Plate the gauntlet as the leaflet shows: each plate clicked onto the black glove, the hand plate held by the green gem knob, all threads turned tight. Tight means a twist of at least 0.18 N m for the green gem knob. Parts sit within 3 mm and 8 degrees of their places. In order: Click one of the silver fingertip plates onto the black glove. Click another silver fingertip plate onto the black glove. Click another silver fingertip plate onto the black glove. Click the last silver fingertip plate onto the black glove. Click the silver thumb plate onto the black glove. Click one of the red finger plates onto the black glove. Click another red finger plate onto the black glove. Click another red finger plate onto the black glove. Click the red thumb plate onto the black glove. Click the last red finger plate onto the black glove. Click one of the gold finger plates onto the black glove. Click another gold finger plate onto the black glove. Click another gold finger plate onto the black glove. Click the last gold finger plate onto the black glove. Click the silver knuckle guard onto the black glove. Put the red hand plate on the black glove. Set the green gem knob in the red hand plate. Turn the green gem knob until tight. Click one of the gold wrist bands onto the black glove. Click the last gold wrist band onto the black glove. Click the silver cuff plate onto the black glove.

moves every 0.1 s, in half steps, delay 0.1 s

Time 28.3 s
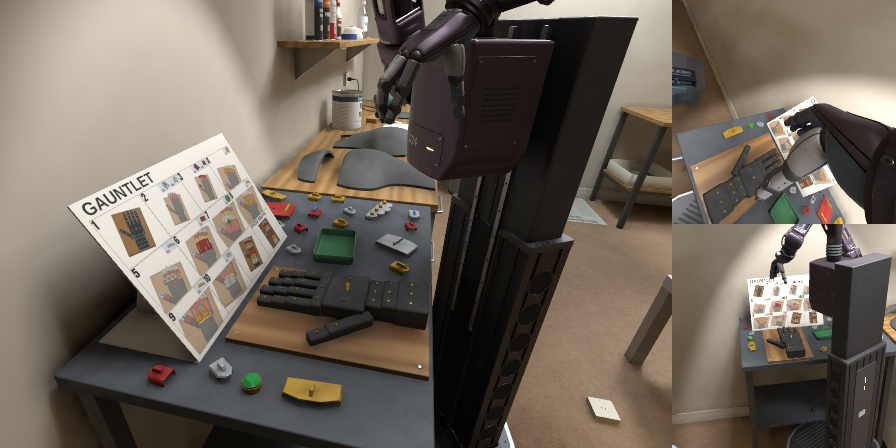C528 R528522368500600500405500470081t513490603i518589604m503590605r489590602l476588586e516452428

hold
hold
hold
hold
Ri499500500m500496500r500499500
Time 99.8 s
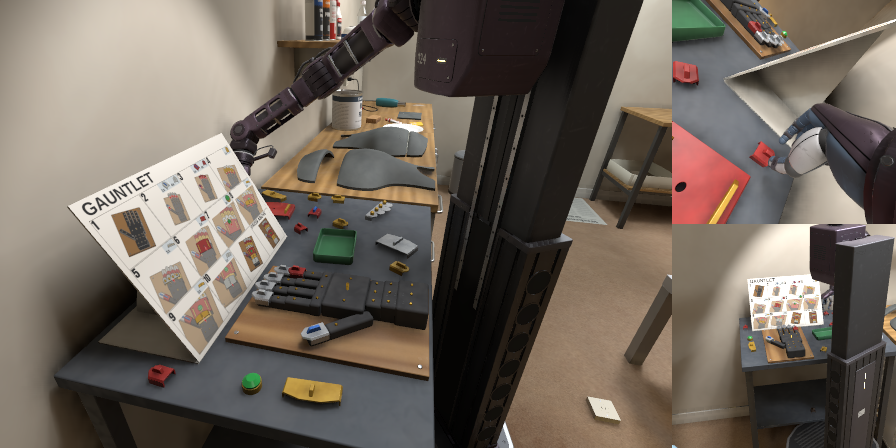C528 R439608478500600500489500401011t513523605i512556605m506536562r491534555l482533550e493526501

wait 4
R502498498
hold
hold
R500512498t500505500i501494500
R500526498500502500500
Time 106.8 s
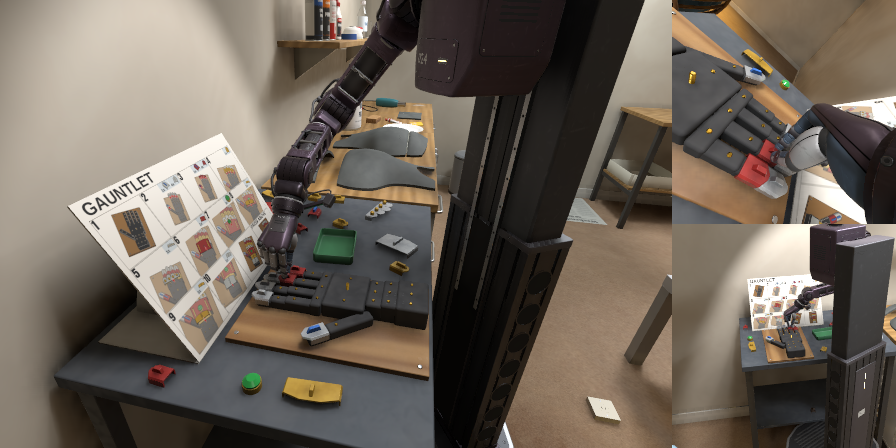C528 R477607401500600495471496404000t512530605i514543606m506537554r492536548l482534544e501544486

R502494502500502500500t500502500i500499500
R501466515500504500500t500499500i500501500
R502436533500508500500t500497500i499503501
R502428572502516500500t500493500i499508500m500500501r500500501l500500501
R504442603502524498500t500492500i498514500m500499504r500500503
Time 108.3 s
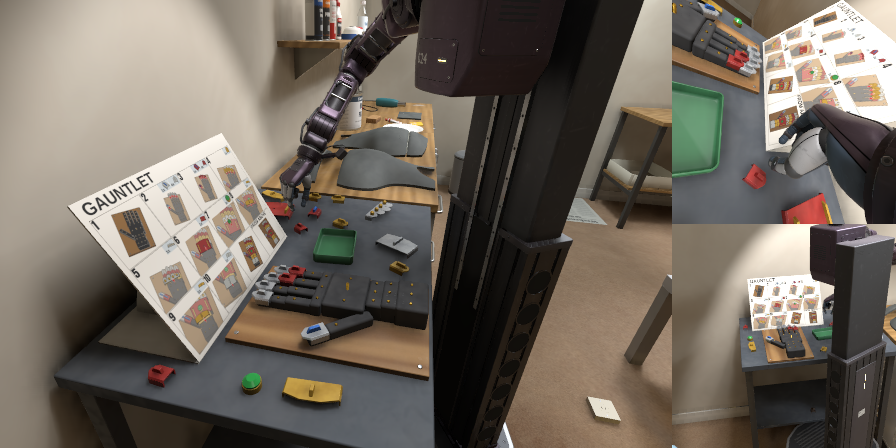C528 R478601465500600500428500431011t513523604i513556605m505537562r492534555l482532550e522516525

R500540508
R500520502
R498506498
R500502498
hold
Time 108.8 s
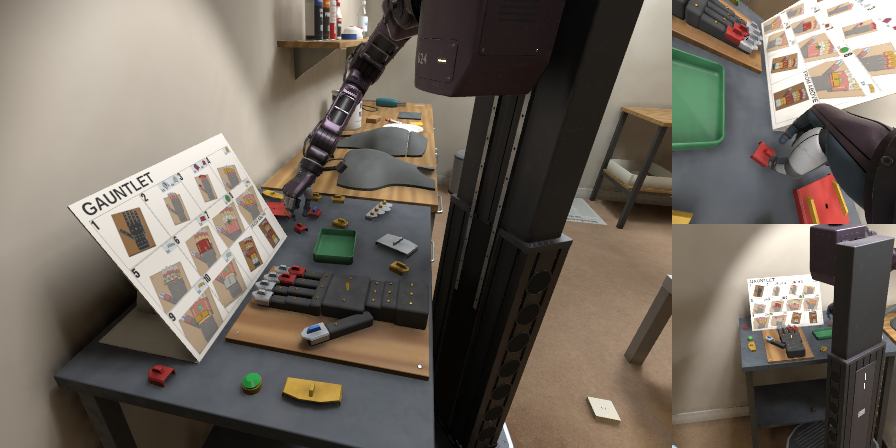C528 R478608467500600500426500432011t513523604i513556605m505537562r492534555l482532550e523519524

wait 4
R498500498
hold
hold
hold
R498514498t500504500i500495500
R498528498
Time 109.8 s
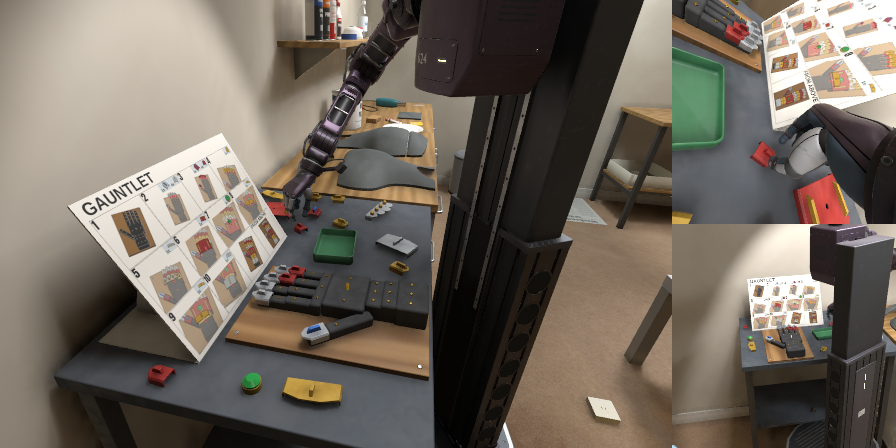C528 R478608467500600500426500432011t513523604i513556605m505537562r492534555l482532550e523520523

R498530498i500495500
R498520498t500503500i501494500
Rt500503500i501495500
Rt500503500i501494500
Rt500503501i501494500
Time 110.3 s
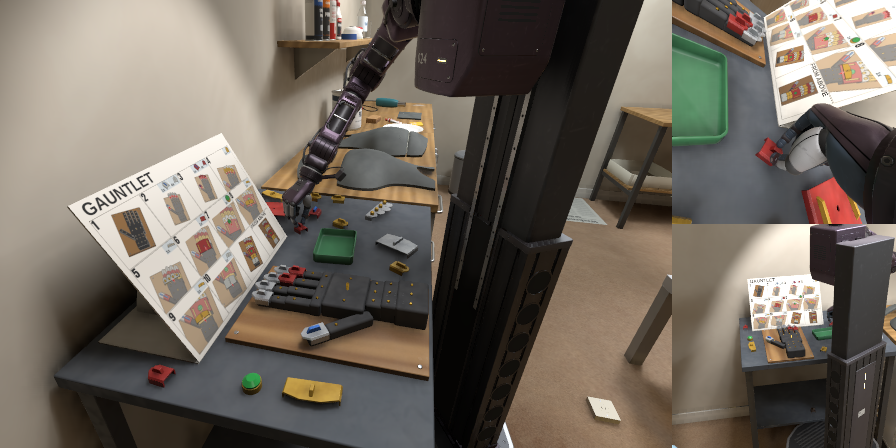C528 R478613467500600500426500432001t513528604i514548606m505537562r492534555l482532550e523524522

Rt500503501i500497500
Rt500502499i500495498
Rt501507497i501492497m500500498r500500498l500501498
Rm500500497l501500498
R500498498t501509497i502492497r500500498l501500498
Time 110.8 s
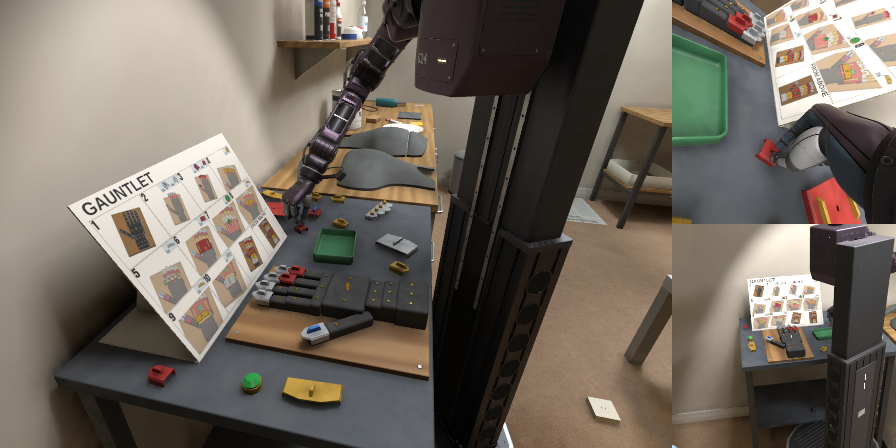C528 R478613467500600500426500432000t513529605i514544605m505537562r492534555l482533549e523523522

R500494498m500500497r500500498l501500498
R501476496i501492497r500500498
R500446490498498500500m500500497r500500498l500500498
R498422469498494500500
R495410440500486500500t501508498m500500498r500500498l500501498
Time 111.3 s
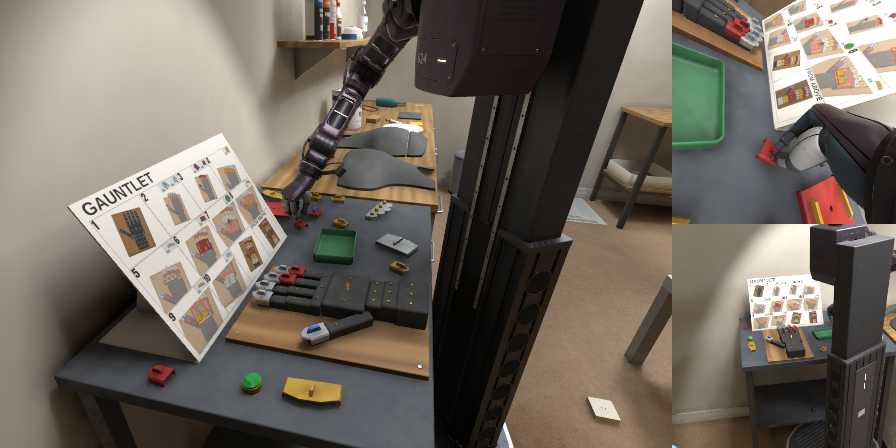C528 R478609467500600500426500432000t513530604i514544605m505537557r492534552l483533546e523520523

R495420411500480500500
R495444389500474500500m500500498r500501498
R496472377500470500500
R495488371500468500500
R496496367500468500500e446568424
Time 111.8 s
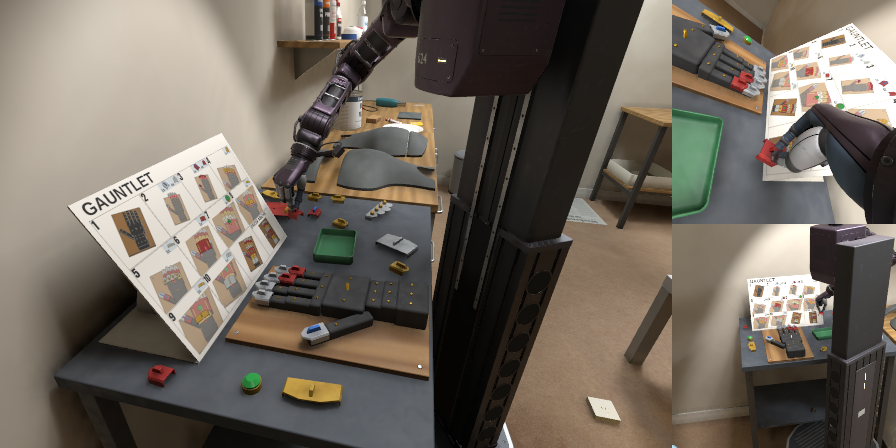C528 R476593446500600500439500421000t513530604i514544605m505537554r492535549l482534544e514521520

R494498366500468500500
R493500368500468500500
R493504370498470500500
R496514377498472500500
R496528385500472500500
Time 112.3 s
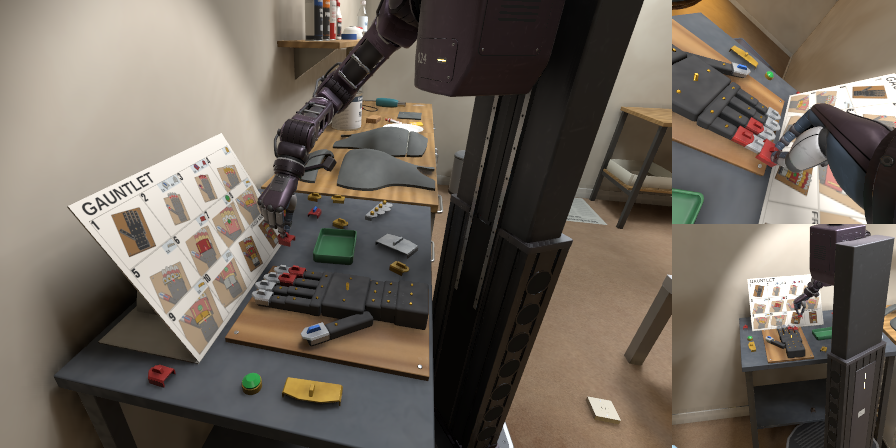C528 R474593411500600500465500406000t513530604i514544605m505537554r492535549l482534544e498538493

R498538408500478500500
R499544441500486500500
R501538474
R502524492
R500512498
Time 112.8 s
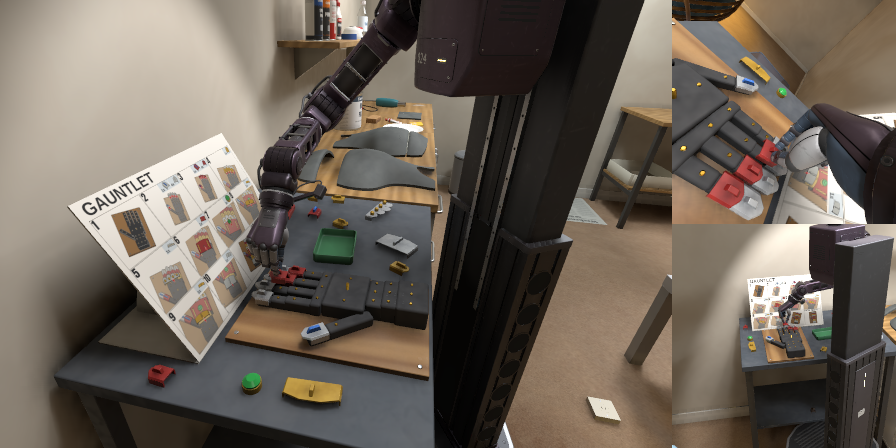C528 R474602395500600500478500403000t513530604i514544605m505537554r492535549l482534544e495543480

hold
hold
hold
hold
hold
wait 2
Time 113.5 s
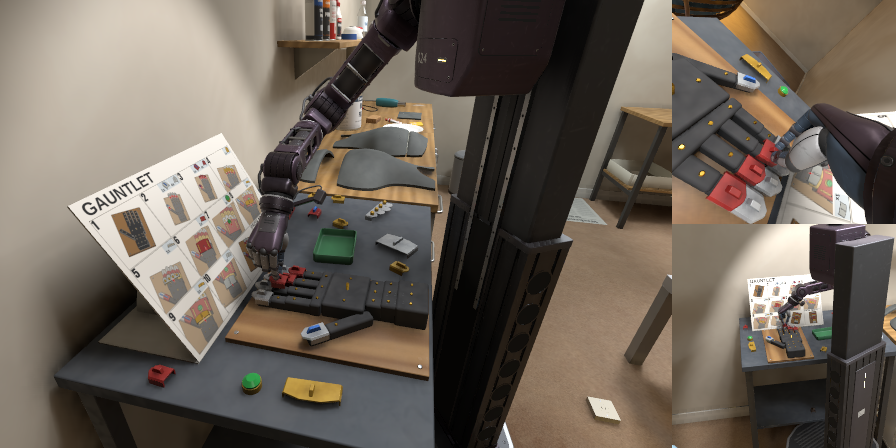C528 R474603395500600500477500403000t513530604i514544605m505537554r492535549l482534544e495543479

R503502494501506496500
R504506493501514494500
R504508493
R503510496502506498500
R500512498
R500514500
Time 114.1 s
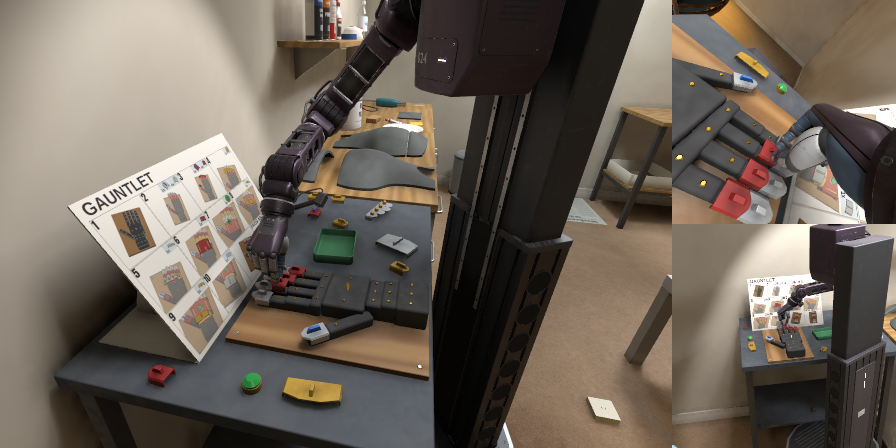C528 R474605394503600501471502404000t513530604i514544605m505537554r492535549l482534544e497545478

R500512500
R500512498
R500512498
R500514498t501509497i501494498r499501499l500501499
R502520500
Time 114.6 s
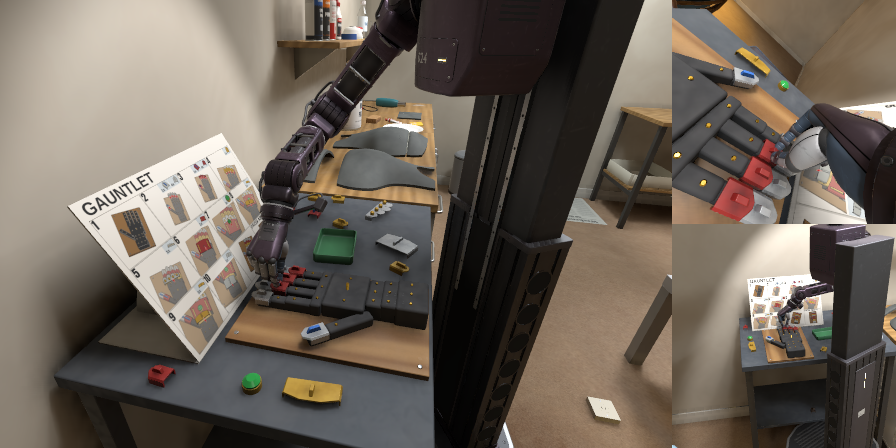C528 R474607394503600500471501404000t512529605i514543605m505537554r492535549l482534544e497545477

R502524500
R502526500t501509498i501492498
R502532500
R498502498
R500502500
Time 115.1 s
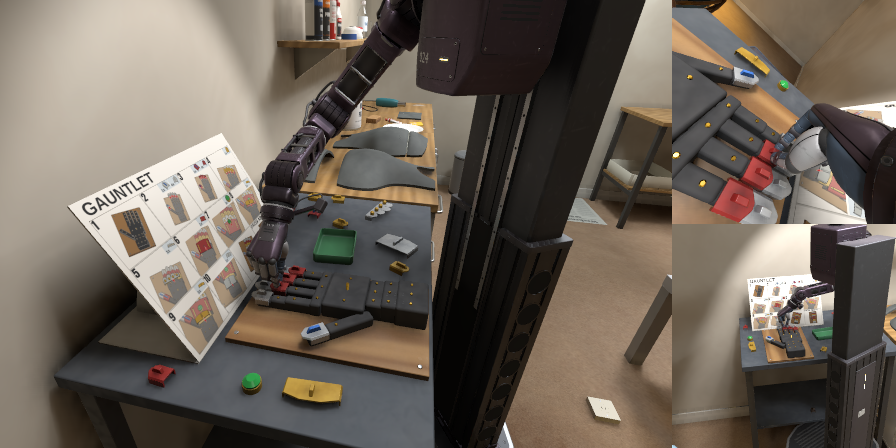C528 R474607394503600500471501404000t512529604i514542605m505537554r491536548l482535543e497545476

hold
hold
hold
hold
R502502500t501505498i501496498
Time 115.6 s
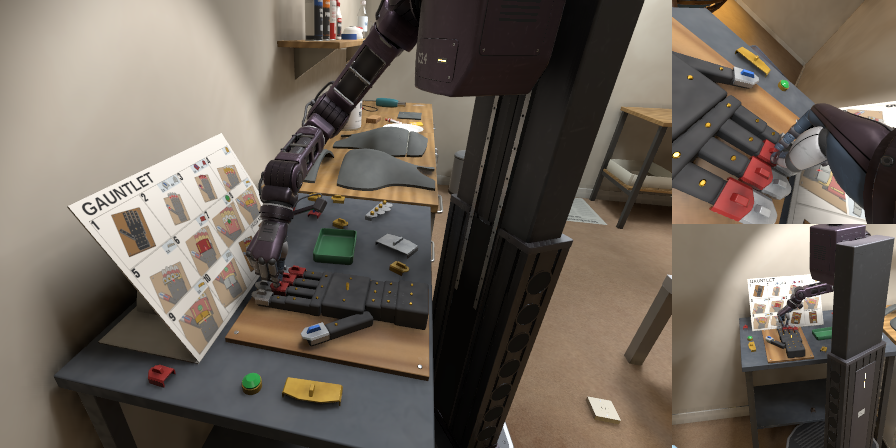C528 R474607394503600501471502404000t512529605i514543605m505537554r491536548l482535543e497545477

R502494502t500501500i500499500
R504464513500506500500t500498500i500501500
R504434529500514500500t500496500i500502500
R512426565500528500500t500492500i499508500m500500501r500500501l500500501
R516442595500542500500i498512500m500500504r500499504l500499503
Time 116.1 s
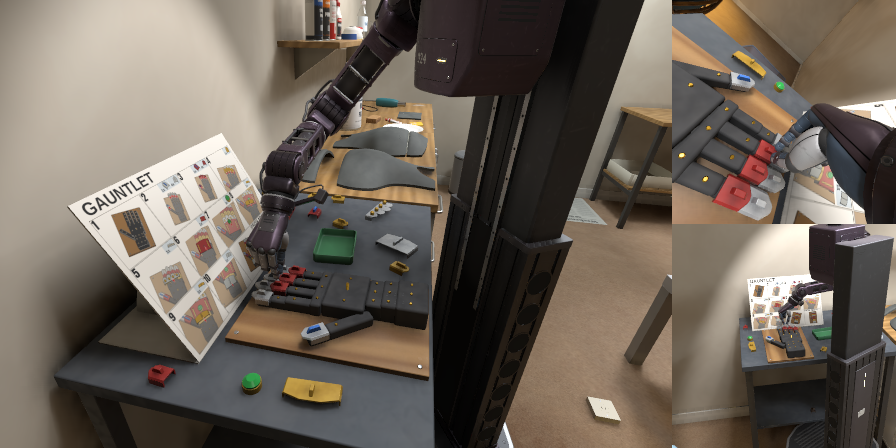C528 R474601396503600501467502406001t512527605i514544605m505537554r491536548l482535543e497544481

R518464618500552502500t501497500i499510500
R519484622500556502500m500500502r500498505l501498503
R518496626502558500500m500500502l501499503
R518500626502558500500
R518502626502558500500m500500502r500500501
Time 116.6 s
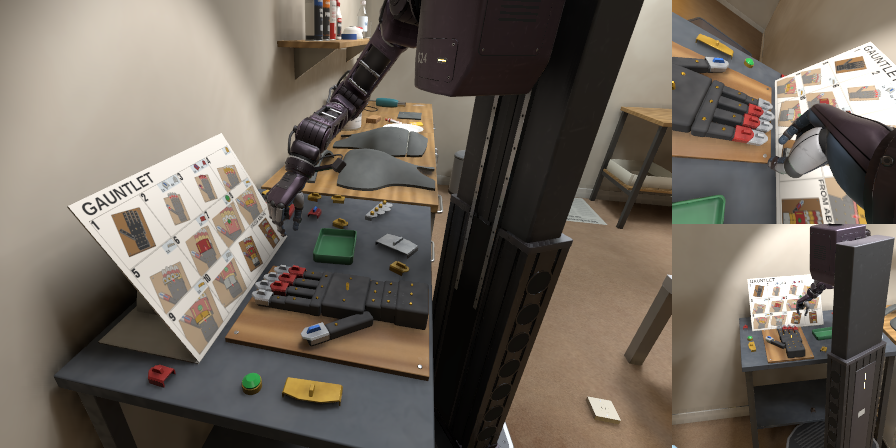C528 R478592426503600499428501430012t513522605i513556606m505537558r491534554l482533548e516537508

R518502626502558502500m500500502r500500501l500500501
R518502626502558502500m500500502l500500501
R518502626502558500500m500500502l500500501e548432558
R518502628502558500500
R516502627504558501500m500500501
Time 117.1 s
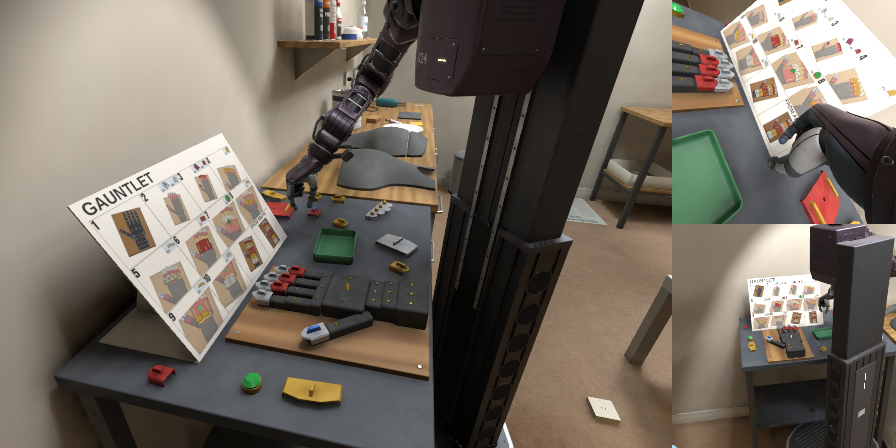C528 R483593457501600498404501471012t513522605i513557606m505537561r491534555l482533550e530522524

R516508625504558501500m500500501
R517518622504556501500
R515540611502552500500
R512562594502544500500e539512497
R508568561502530500500e535536487
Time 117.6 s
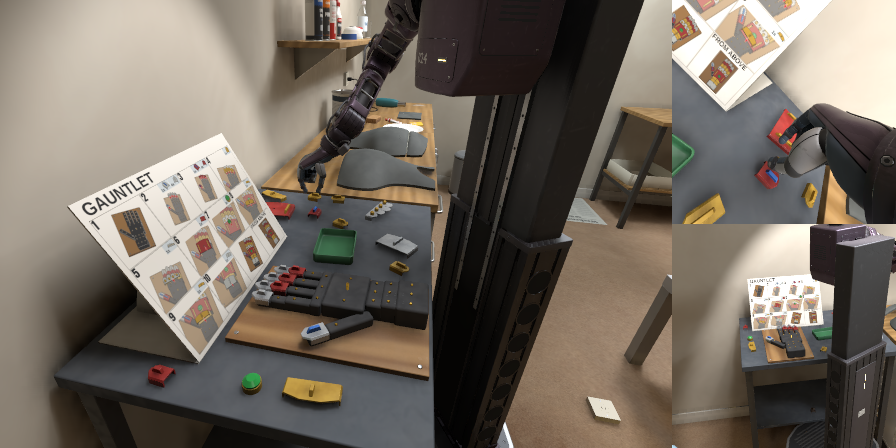C528 R486598486500600498401501516012t513522605i513557606m505537562r491534555l482533550e538513529

R504560529e526542481
R502540509502506500500e515532485
R502522500e508518491
hold
hold
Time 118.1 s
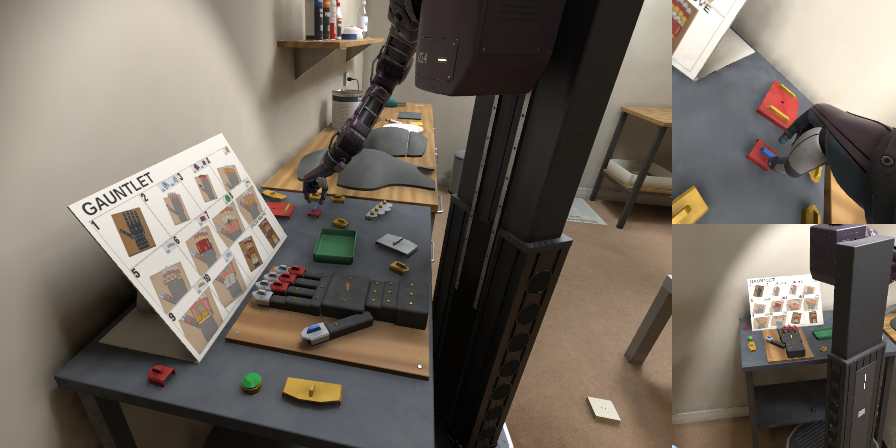C528 R487608492500600499404500526012t513522605i513557606m505537562r491534555l482533550e542520526

hold
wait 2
R498514498t500506500i500494500
R498526498
R498526498t500506500i501494500
R500516500502500500500t500505500i501493500
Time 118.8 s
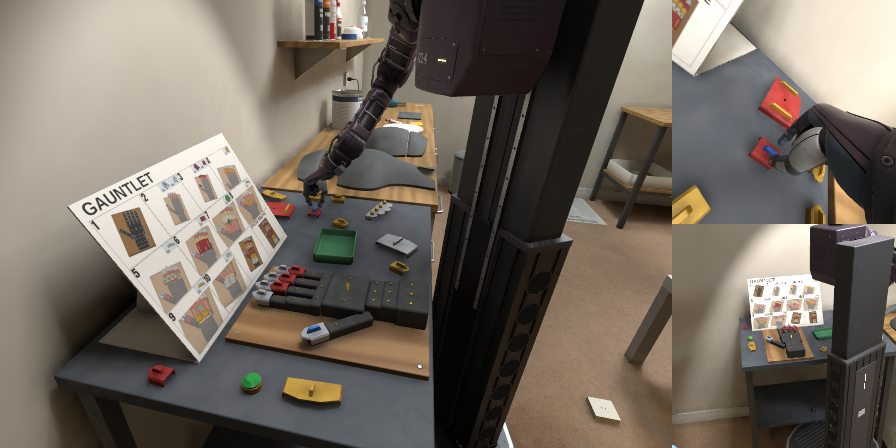C528 R487612492500600499404500526005t513527605i513552606m505537562r491534555l482533550e543523524

R500508498t500505500i501494500
Rt500505500i501493500
Ri500496499
Rt500506498i501493498m500500499r500500499
Rt501509496i501491496m500500497r500500497l500500498
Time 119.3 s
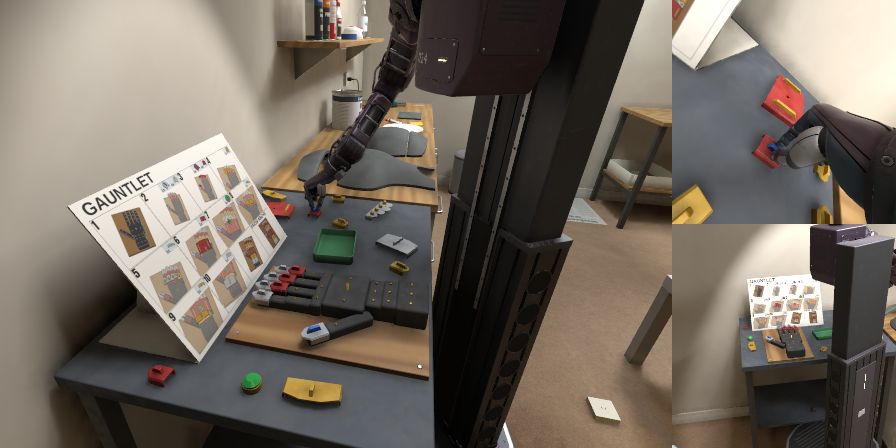C528 R487613492500600500404500527000t513530606i514545606m505537562r491534555l482533550e543524523

Rt501510496i501493497l501500498
Rt501509497i501495498m500500497
Ri501496498m500500497r500500498l501500498
R498496500
R496474497502502502500
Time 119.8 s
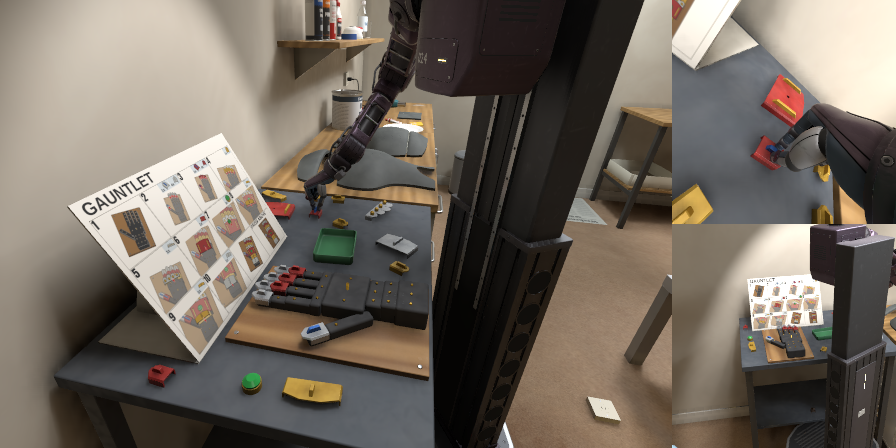C528 R487613492500600500404500527000t513529605i514543605m505537558r491533552l483533547e543524523

R493438493507504507500t501510497m500500497r500500498l500500498
R486406487509506516500e494458521
R474386485508508524500
R467380493508516534500
R464384507508526540500
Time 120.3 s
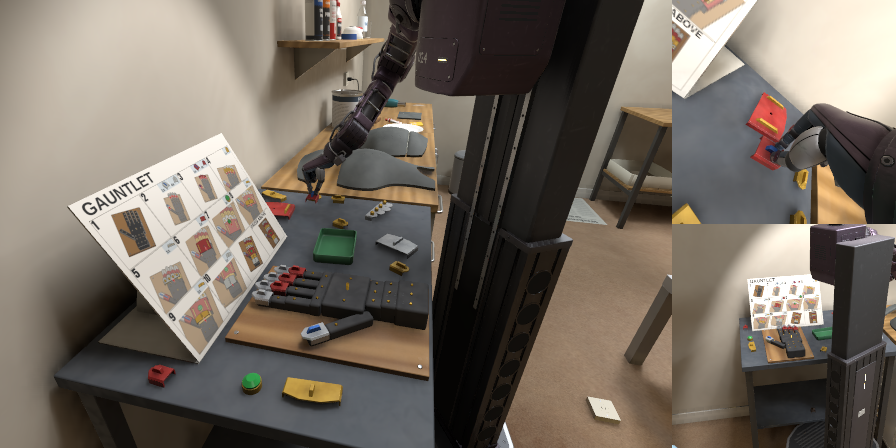C528 R484597491491599504405490530000t513529605i514543605m505537555r492533550l482533545e543517527

R468400520510530543500t502510497m500501500r500501499l500501499e553512492
R471416525508526540500e570532477
R480442520508518532500e564536474
R489472512505510517500e536522483
R495492503
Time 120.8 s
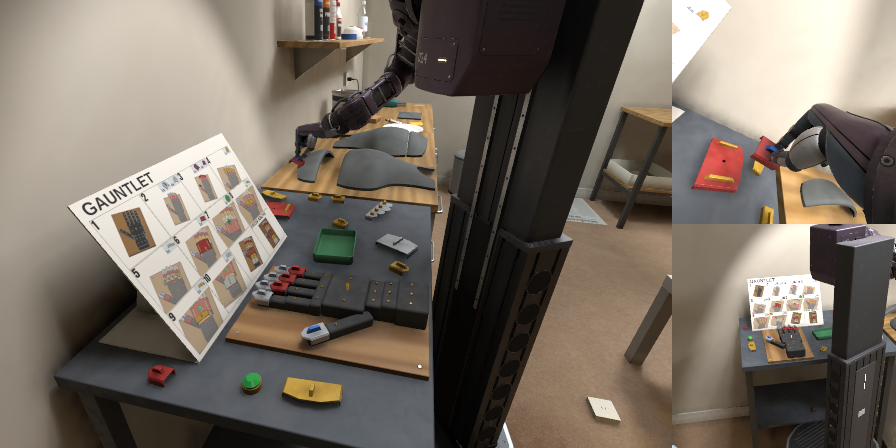C528 R476574495462591515421460546000t513529605i514543605m505538554r492534549l482534544e554519525

Ri500496498r500501499l500501500
hold
hold
hold
B496502500
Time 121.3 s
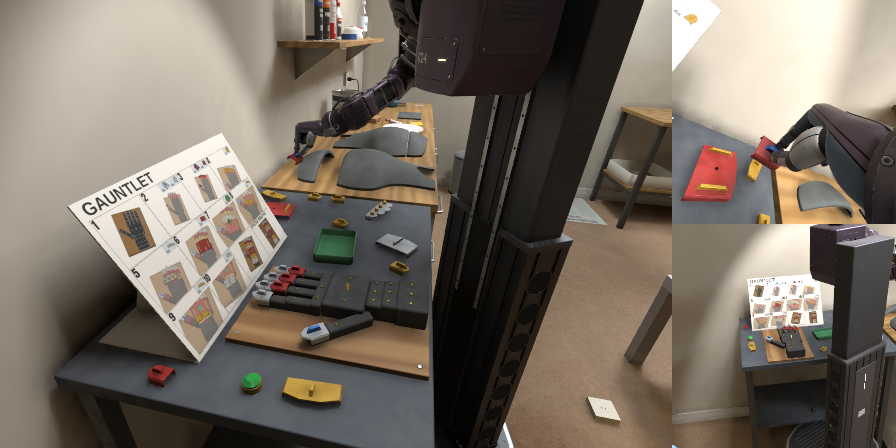C528 R476573496460590516423457547000t513529605i514543605m505538554r492535548l482535544e555520524

B485507500
B472512500
B467514500
B473512500
B486506501
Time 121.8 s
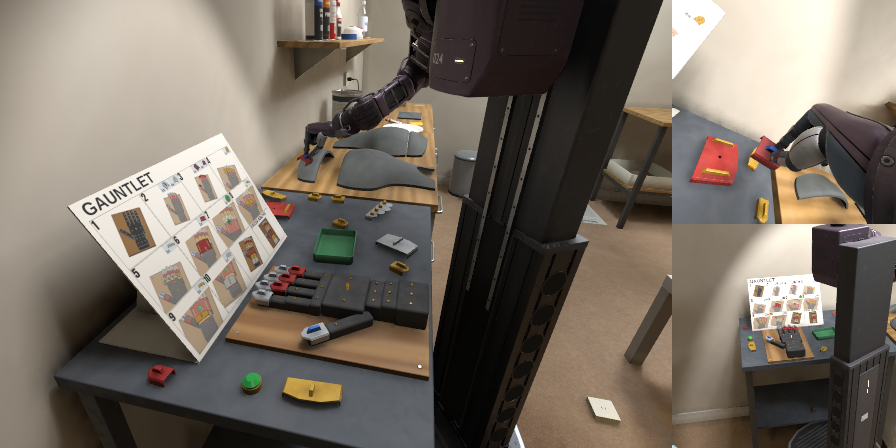C528 R488573495460590517423457547000t513529605i514543605m505538554r492535548l482535544e568520523

B496502506
B501500514
B500501524
R505496495 B498502535
B497504544
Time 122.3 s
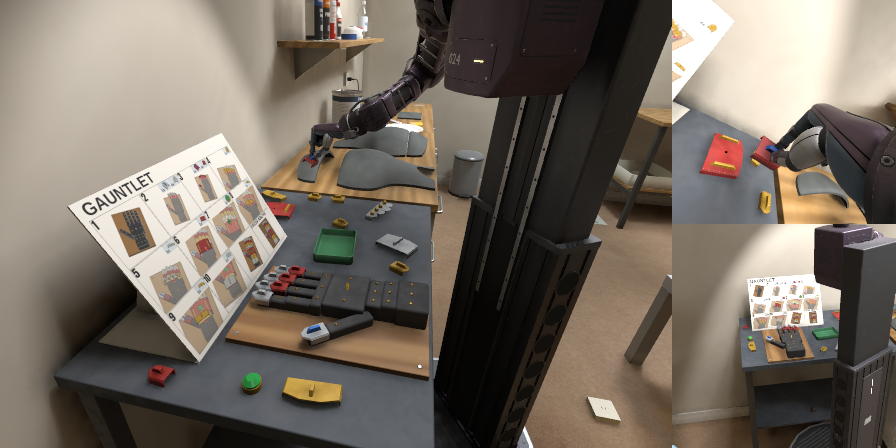C528 R485574490460590514420458543000t513529605i514543605m505538554r492535548l482535544e563520521

B497505553
B496505561
B496505568
B495506573
B495506578
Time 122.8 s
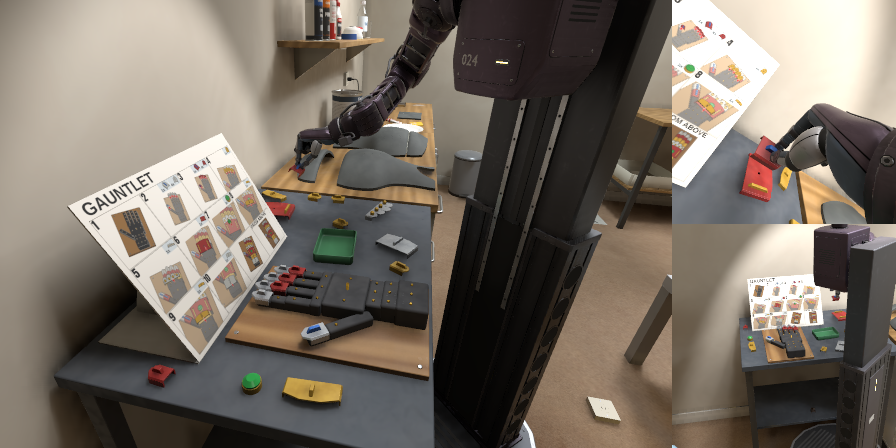C528 R478573469458590507414457528000t513529605i514543605m505538554r492535548l482535544e549520515

B495506582
B495506584
B494507586
B494507586
B495507584
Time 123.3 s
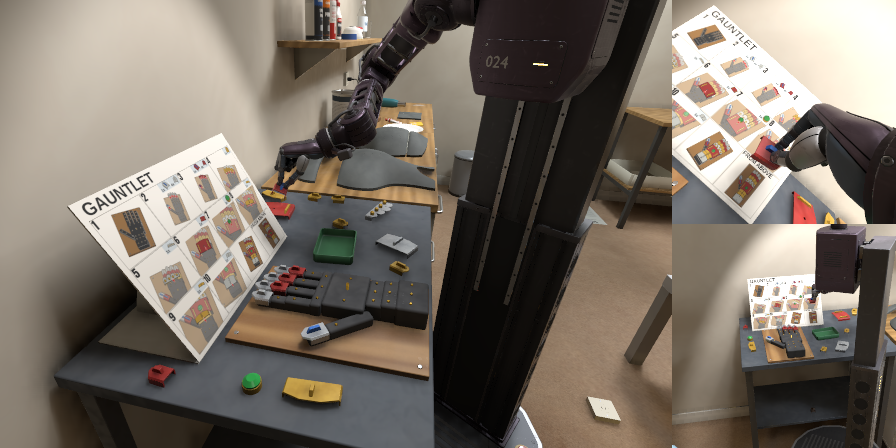C528 R472573431458590493410457499000t513529605i514543605m505538554r492535548l482535544e524520495

B495506583
B495506580
B495506574
B495506568
B496505561
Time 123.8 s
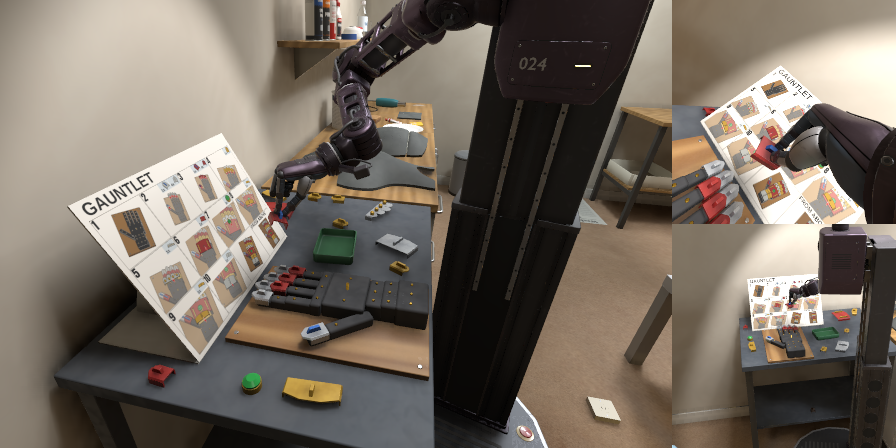C528 R478573398461590482413457474000t513529605i514543605m505538554r492535548l482535544e509520474

B497504554
B497503544
B498503535
B498502526
B499501515
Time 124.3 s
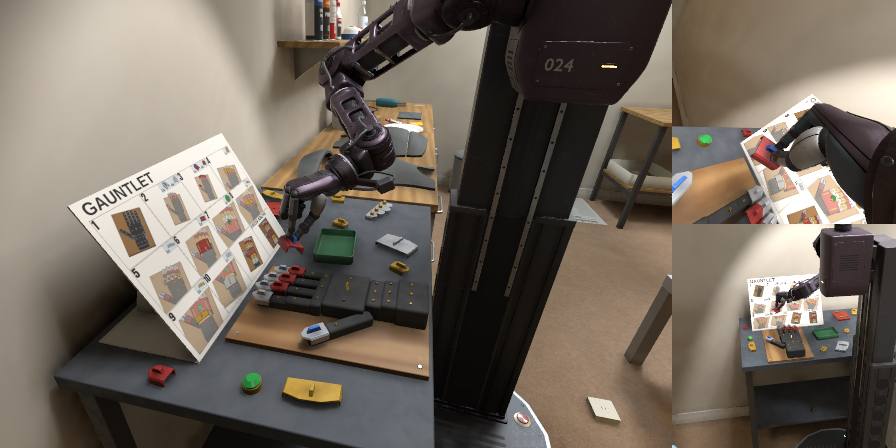C528 R485573380465590475419457460000t513529605i514543606m505538554r492535548l482535544e504520461

hold
hold
hold
hold
hold
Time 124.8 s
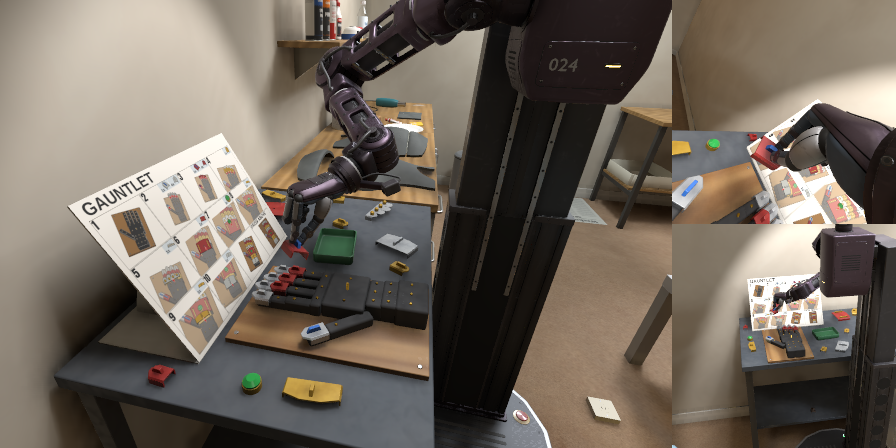C528 R486573378465590475420457458000t513530605i514544606m505538554r492535548l482535544e504520461

R502502498
R502508498e500508500
R500522498e498522500
R500536498e498536500
R500550498e500546500
R502560498e506554499
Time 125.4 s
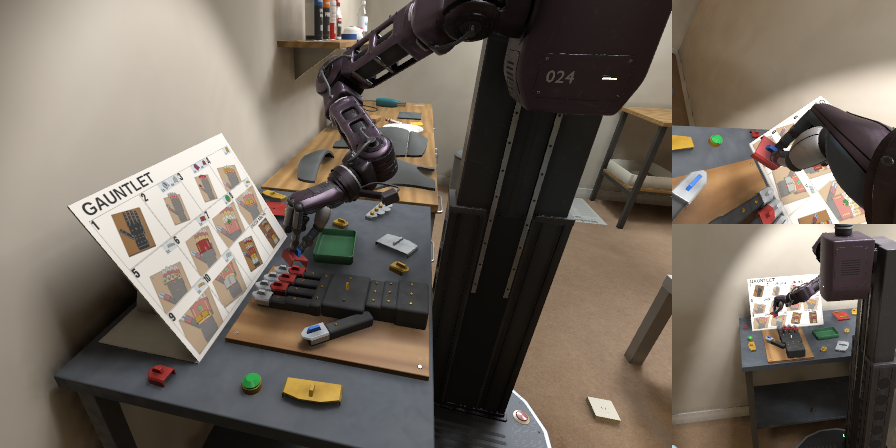C528 R486580378465590475420457458000t513530605i514544606m505538554r492535548l482535544e504526461

R502554498e504550501
R502546498e500546500
R502544498e498546500
R502550498e500548500
R502546498e500546500
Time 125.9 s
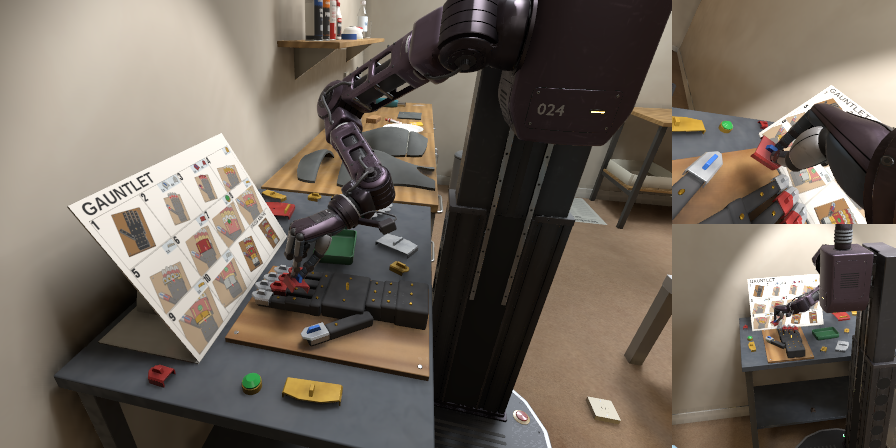C528 R486593378465590475420457458000t513530605i514544606m505538554r492535548l482535544e505539461

R500544498e498546500
R500546498e498546500
R500548498e500548500
R502548498e500548500
R502540498e496544499
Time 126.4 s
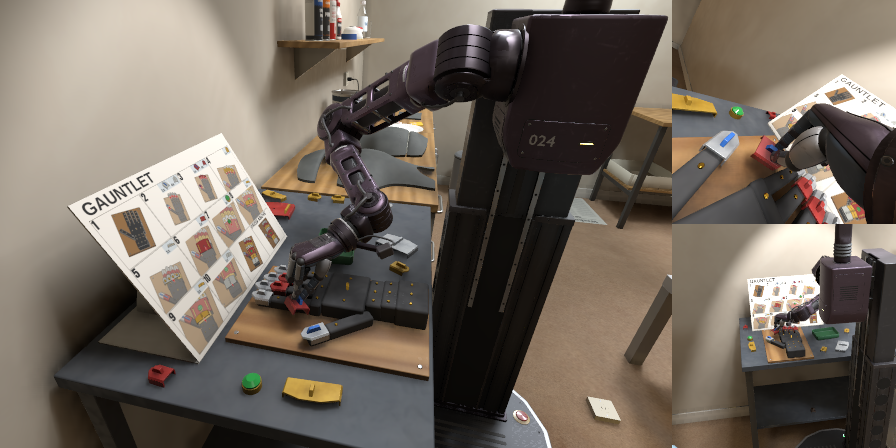C528 R486603378465590475420457459000t513530605i514544606m505538554r492535548l482535544e505548461

R502530498e494534501
hold
hold
hold
hold
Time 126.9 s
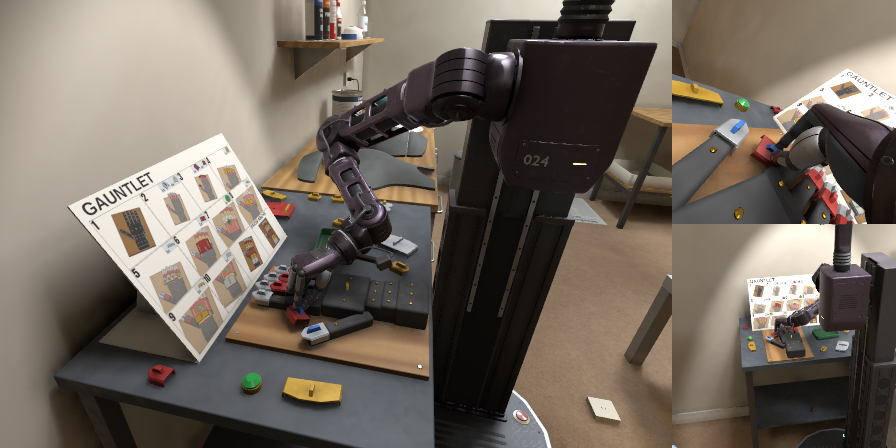C528 R486608378465590475420457459000t513530605i514544606m505538554r492535548l482535544e504555461

hold
R498464498502494498500e505482517
R492428498503484496500e511460537
R482418500508464491500e518436554
R471436501513446488500e542456557
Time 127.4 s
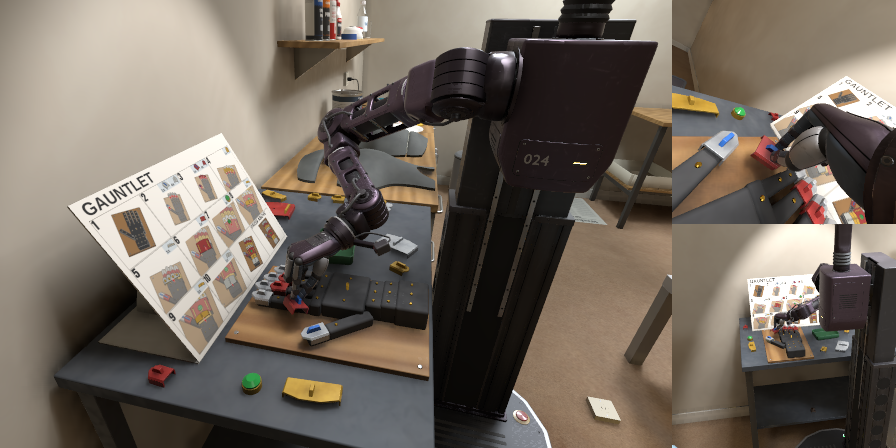C528 R485600378469591474422460452000t513530605i514544606m505538554r492535548l482535544e505551464

R468458498514436489500e548480548
R468476496512438492500e530498524
R477490493514436492500e500494502
R492496488518432493500e476488487
R514496480519426496500e460482476
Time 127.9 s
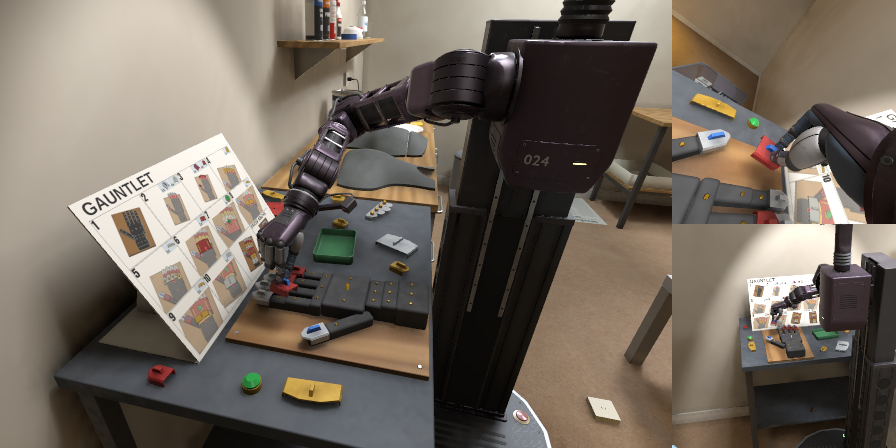C528 R479593378491597476454474415000t513530605i514544606m505538554r492535548l482535544e511545472

R535498476521424498500e452486466
R558498473521426498500e455498461
R575502470520428500500e462520454
R583512469520430504500e467532449
R583530469519434506500e468538443
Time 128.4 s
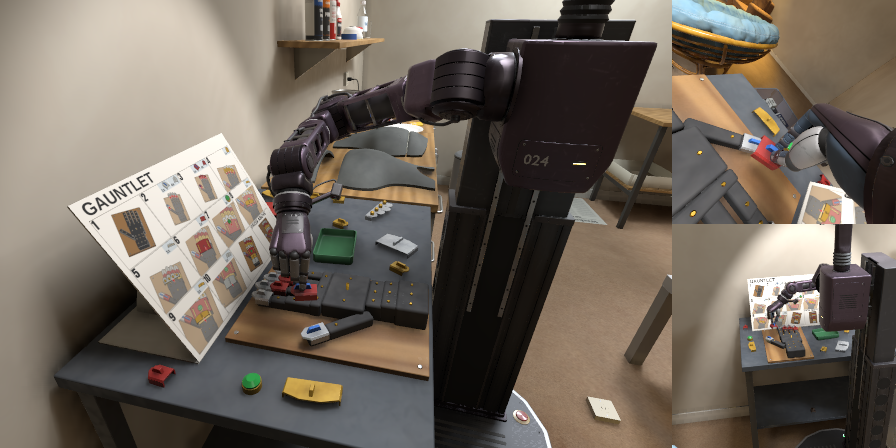C528 R490593373502600491513491401000t513530605i514544606m505538554r492535548l482535544e501544464

R566544476515450505500e473528450
R540550485509470504500
R520544494504486501500
R511526498500494500500
R504512499
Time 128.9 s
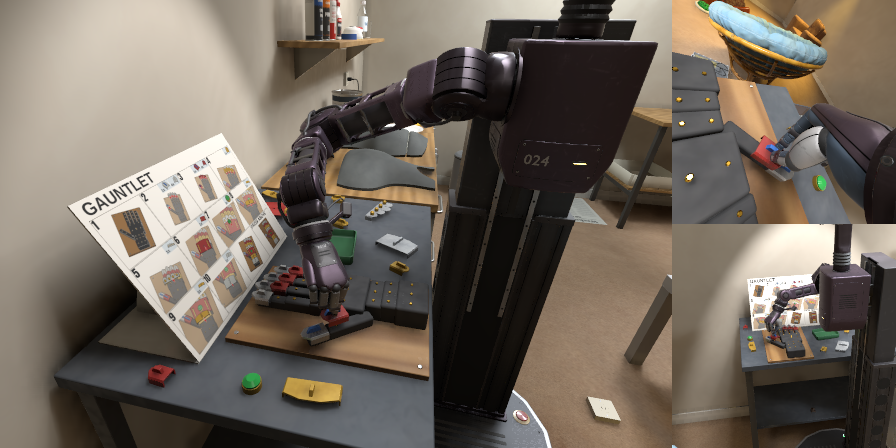C528 R501603369500600500543500410000t513530605i514544606m505538554r492535548l482535544e495550454

hold
hold
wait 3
R503502496
R503504494499502496500
R503506494497504495500
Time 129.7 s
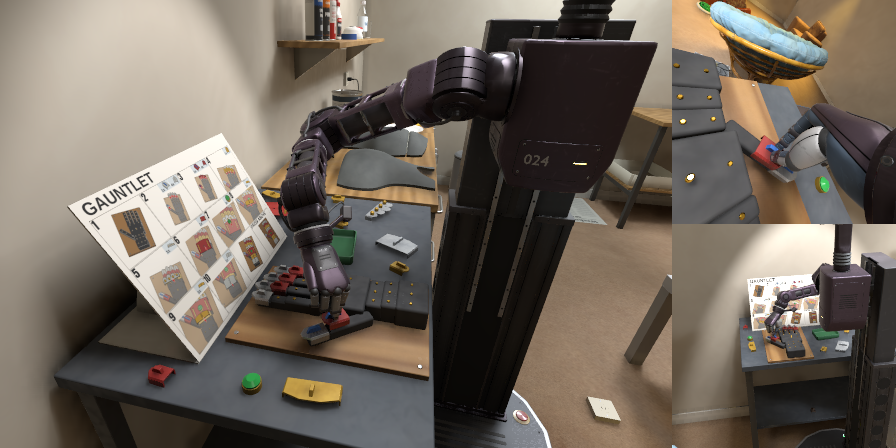C528 R502604369501600499542499409000t513530605i514544606m505538554r492535548l482535544e495550454

R503510496
R502512498
R500512498
R500512498
R500512498
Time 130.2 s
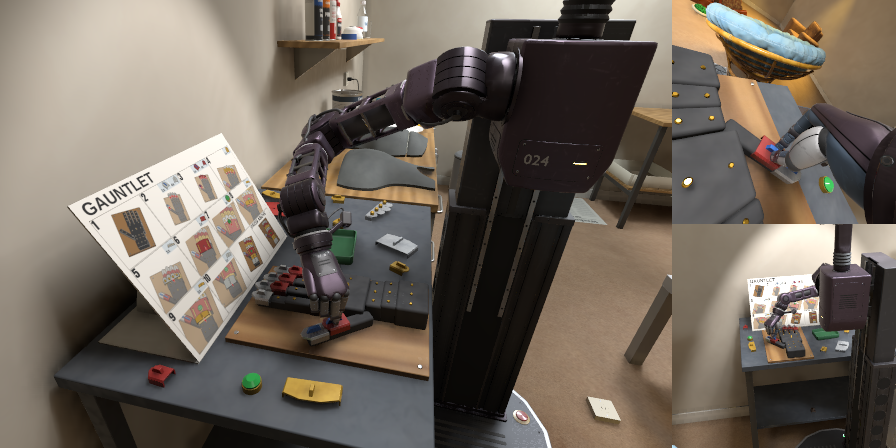C528 R502607368502600498541498409000t513530605i514544606m505538554r492535548l482535544e496552454

R502512498
R502518498
R500522498
R500526498t500509497i501493497r500501500
R502530498
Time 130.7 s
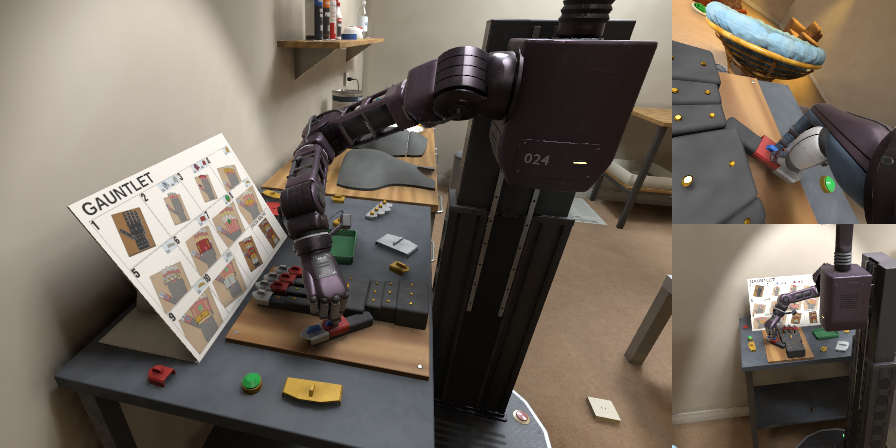C528 R502607368502600498541497409000t513530605i514544606m505538554r492535548l482535544e496552453

R501502496
hold
hold
R502502500
hold
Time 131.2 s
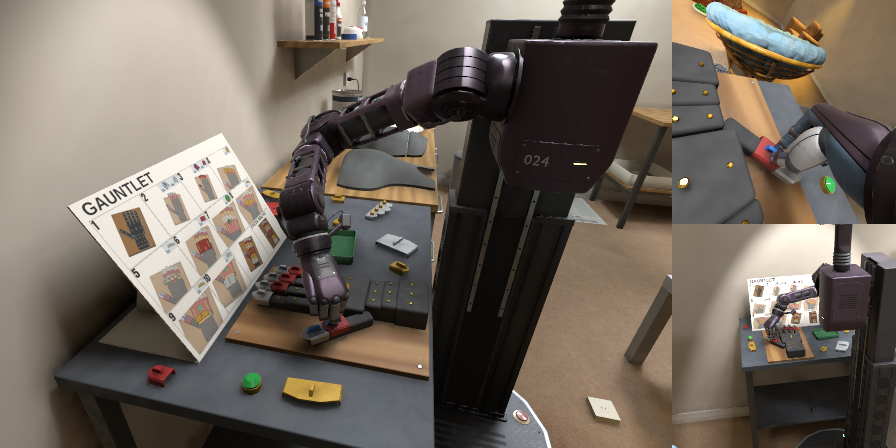C528 R502607368502600499541498409000t513528605i514542605m505538554r492536548l482535544e496552453

hold
R502500500t500506499i500498499
R500494500t500501500i500500501
R491466492499508504500t500498500i500502501
R479434484498520510500t500496500i499503501
R458422477495536515500t500491500i499509501m500500502r500500501l500500501
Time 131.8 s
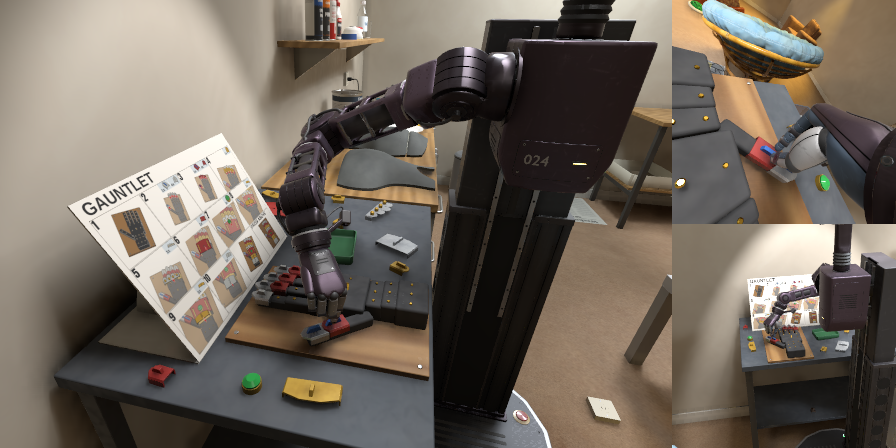C528 R499601367499600498536498407002t512527605i514545606m505538554r492536548l482535544e496551454

R436434471492548519500t500487500i499517500m500499504l500498502
R421460468490558520500t500493499i499514499m500499506r500497503l500499502
R415484465488562520500t500498499r500498504
R414502463486562520500t500501500r500499502l501499503
R416510459484560517500m500500502r500500502
